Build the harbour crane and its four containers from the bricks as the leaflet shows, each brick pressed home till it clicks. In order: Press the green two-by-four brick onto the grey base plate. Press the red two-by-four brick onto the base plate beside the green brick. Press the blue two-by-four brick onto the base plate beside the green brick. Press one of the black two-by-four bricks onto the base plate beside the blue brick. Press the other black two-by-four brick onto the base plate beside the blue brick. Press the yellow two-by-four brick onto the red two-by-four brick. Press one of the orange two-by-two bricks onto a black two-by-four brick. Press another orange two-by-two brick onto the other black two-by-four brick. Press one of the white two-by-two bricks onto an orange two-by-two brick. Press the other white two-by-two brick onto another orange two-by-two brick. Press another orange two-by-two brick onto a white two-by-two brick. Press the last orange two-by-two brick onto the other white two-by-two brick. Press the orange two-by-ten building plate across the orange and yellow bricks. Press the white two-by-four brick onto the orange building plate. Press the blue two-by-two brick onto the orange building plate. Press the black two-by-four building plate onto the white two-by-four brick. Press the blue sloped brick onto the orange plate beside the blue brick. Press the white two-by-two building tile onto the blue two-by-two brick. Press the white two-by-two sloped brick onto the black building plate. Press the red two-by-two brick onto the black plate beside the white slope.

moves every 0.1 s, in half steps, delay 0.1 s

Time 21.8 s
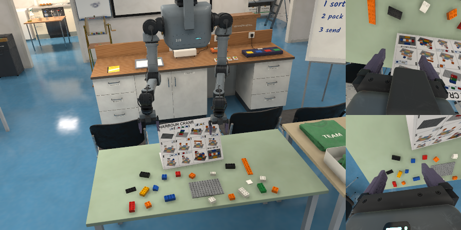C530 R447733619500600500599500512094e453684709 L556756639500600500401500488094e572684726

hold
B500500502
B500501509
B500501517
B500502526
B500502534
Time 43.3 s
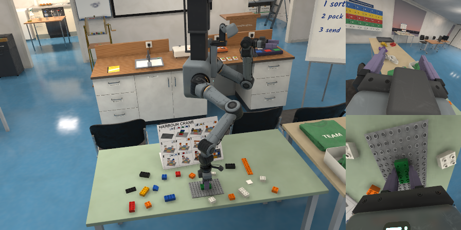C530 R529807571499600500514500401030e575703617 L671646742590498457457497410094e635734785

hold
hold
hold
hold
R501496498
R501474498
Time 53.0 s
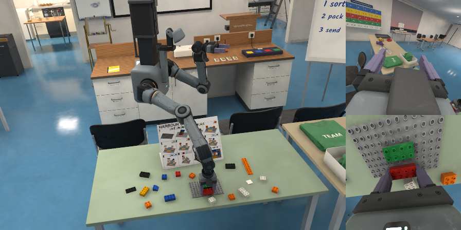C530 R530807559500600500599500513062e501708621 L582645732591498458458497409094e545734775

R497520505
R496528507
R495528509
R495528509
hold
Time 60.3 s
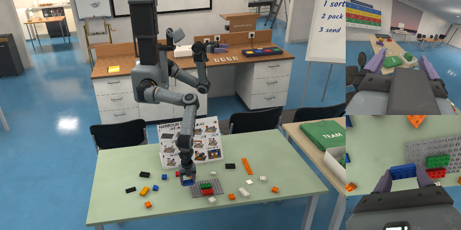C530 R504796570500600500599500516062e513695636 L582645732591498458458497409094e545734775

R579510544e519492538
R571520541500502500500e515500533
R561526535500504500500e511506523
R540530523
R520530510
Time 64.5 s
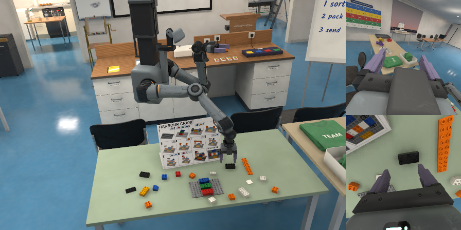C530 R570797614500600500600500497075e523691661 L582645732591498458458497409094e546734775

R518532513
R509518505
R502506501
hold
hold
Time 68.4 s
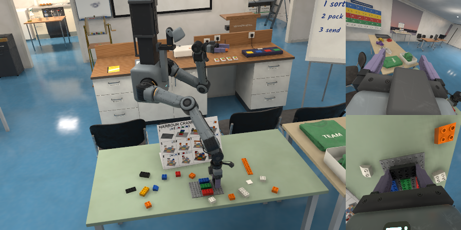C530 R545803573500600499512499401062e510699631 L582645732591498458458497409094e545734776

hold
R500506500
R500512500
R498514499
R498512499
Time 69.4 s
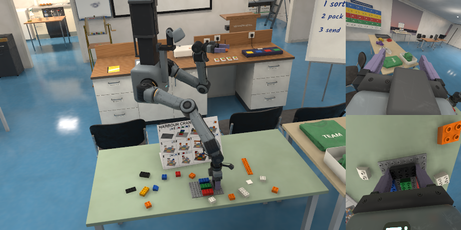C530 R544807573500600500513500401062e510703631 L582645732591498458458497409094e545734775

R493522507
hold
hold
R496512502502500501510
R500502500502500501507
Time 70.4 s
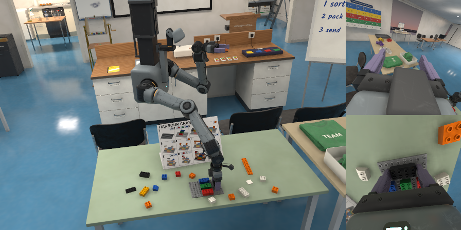C530 R544808573500600500512500401069e509704630 L582645732591498458458497409094e545734775

R494452501500498500506
R469444509500490500500
R436448519500482500500
R413462526500474500500
R402474529500470500500
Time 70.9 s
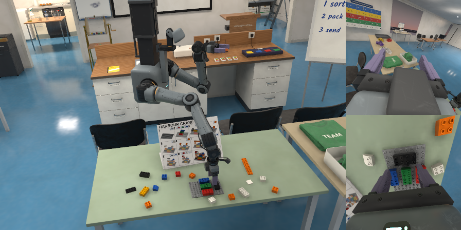C530 R537796575501600500520500402069e515695638 L582645732591498458458497409094e545734775

R398480528501470503500
R397484530501468503500e512496531 Le500498500
R395490529502468501500e506488518 Le500498500
R395494529500468500500e501482506
R394496531501468503500
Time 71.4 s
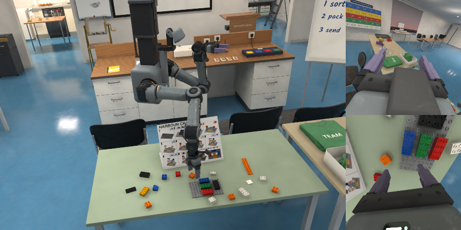C530 R509790583501600500548499412075e519692649 L582645732591498458458497409094e545734775

R396498532501468503500
R397500530502468501500e492494479
R395502529502468501500e488486467
R395504529500468500500e485502463
R394506531500468500500e478500451
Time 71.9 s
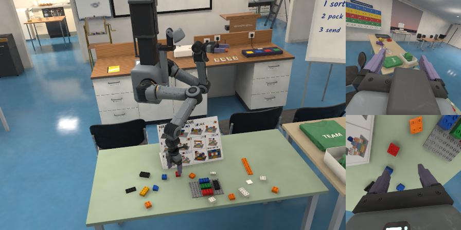C530 R480790591500600500572500431075e518690646 L582645732591498458458497409094e545734775

R396510532502468501500e474502444
R398512528501468503500e467514439
R397514526499470502500e459506430 Le498498503
R399520529500470500500e449514423
R409528529502472501500e451532434
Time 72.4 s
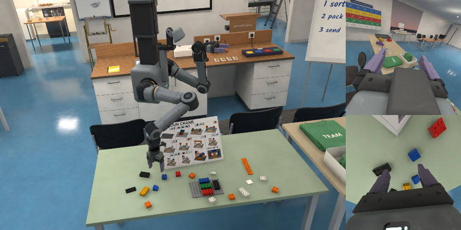C530 R451793600500600500589500455075e510691630 L582645732591498458458497409094e545734775

R422532523502476501500
R448534515500484500500
R471532508500490500500
R489520503
R497506501
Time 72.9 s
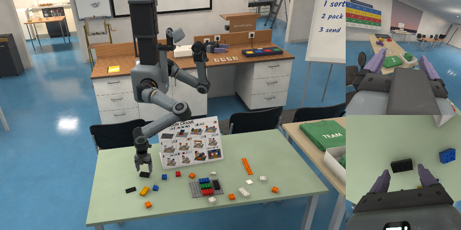C530 R433801605500600500596500473075e498701616 L582645732591498458458497409094e545734775

hold
hold
R501516503
R501532503
R501532503
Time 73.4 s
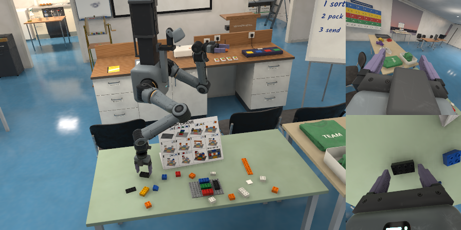C530 R433805605500600500596500474075e498702616 L582645732591498458458497409094e545734775

R500524500500502500460
R500514500500502500460
R500506500500500500460
hold
R500500500500500500460
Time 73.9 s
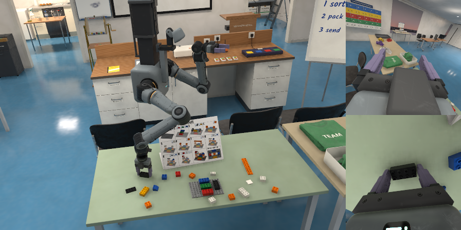C530 R433809606500600501596500473064e497706616 L582645732591498458458497409094e545734775

R500500500500500500490
R500500500500500500490
R500500500500500500490
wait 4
R508478495499502502500
R520458491499508502500
R542456481500518500500
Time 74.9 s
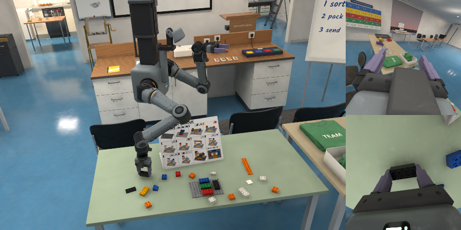C530 R434806605499600500596500472062e498705617 L582645732591498458458497409094e545734775

R562460472501526498500
R574468468500530500500
R578474466500532500500
R579480464500532500500
R580484462498532499500
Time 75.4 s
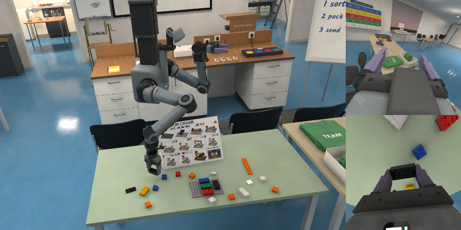C530 R452796597500600500585500447062e508692627 L582645732591498458458497409094e545734775

R579488464498534499500e515462528
R579490464500534500500
R581492463500534500500
R580494465498534499500
R578498466498534499500
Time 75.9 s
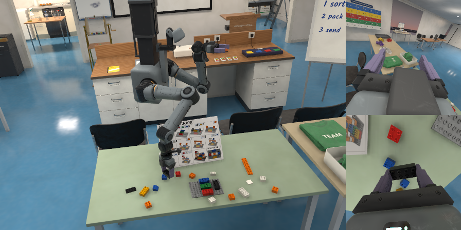C530 R474794587500600500564500423062e512684635 L582645732591498458458497409094e545734775

R579500464500532500500
R580502462500532500500
R579506464500534500500e492490490
R578510466498534499500e489494484
R578514466498532499500
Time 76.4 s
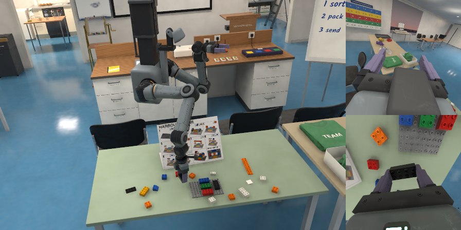C530 R496795577500600500536500407062e512681635 L582646732591498458458497409094e545734775

R572524467498530499500
R562532472501526498500
R540534480501518498500
R521532489498510499500
R508520498
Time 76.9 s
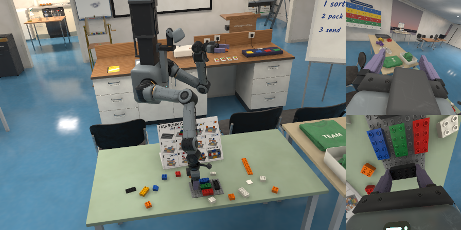C530 R512802569500600500513500401062e509685629 L582645732591498458458497409094e545734775

hold
R500498500500500500500
hold
R500500500
R501508498
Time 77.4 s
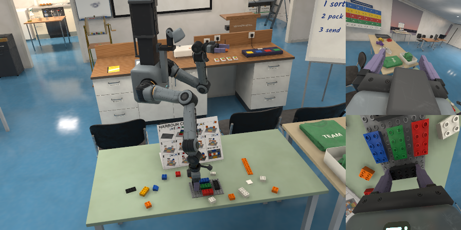C530 R513803569500600500512500401062e509687629 L582645732591498458458497409094e545734775

R501514498501500498500
R498512499e502520501
R498512499e506524506
R499512502e506520506
R501514503e502518504
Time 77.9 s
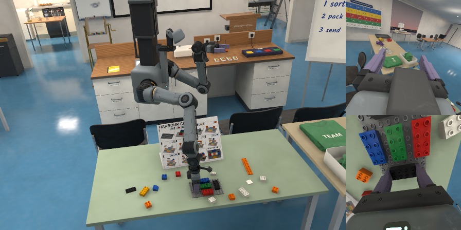C530 R513807569501600500512500401062e509691629 L582645732591498458458497409094e546734774

R498518503
R496524507
R496526507
hold
hold
R498510503500500500510
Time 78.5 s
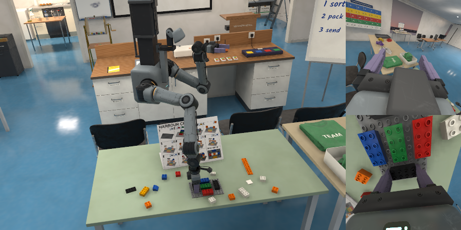C530 R513808569501600500512500401062e509693629 L582645732591498458458497409094e545734775

R500502500500500500507
R500500500
hold
hold
R500496500
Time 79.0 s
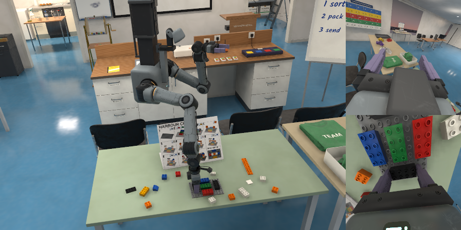C530 R513808569501600500512500401073e509693629 L582645732591498458458497409094e545734775

R500474500
R496450500501502503506
R471440498501508503500
R440442498500514500500
R414454498500518500500
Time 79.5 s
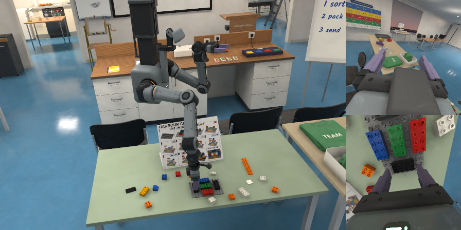C530 R510798569500600500510500400073e510687631 L582645732591498458458497409094e545734775

R402468498500522500500e483468482
R395480498500524500500e478476475
R393488497500524500500e477488472
R392494499502522501500e471496463
R392498499502524501500e469496462
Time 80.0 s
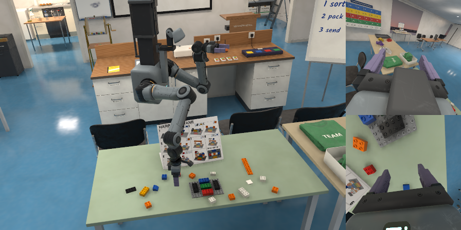C530 R483790569501600500489500401075e506679626 L582645732591498458458497409094e545734775

R393502497500524500500
R393508497500524500500
R392514499502524501500
R395520498499522502500
R407530499499520502500
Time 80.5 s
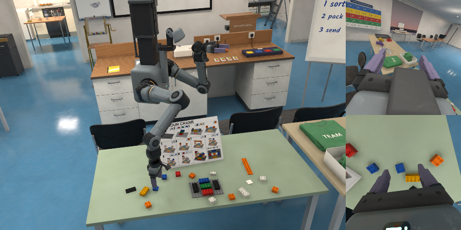C530 R454791568501600500466500406075e495681614 L582645732591498458458497409094e545734775

R426538499500516500500
R452540498500510500500
R474536500500506500500
R491522499
hold
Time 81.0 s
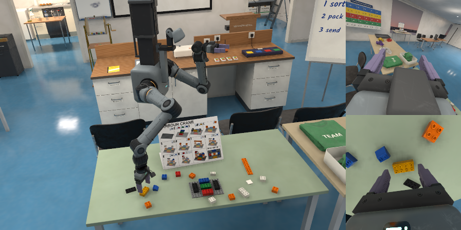C530 R436801568500600500454500411075e484688605 L582645732591498458458497409094e545734775

hold
hold
hold
hold
R501516503
R501532503
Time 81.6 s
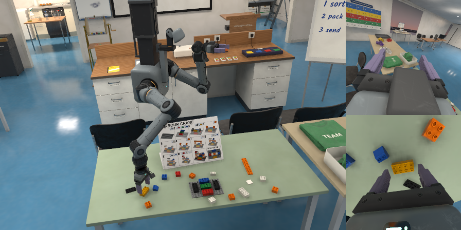C530 R436802568500600500454500411075e483689604 L582645732591498458458497409094e545734775

R499532502e488512493
R500524500500500500460
R501514498500500500460
R501508498500500500460
hold
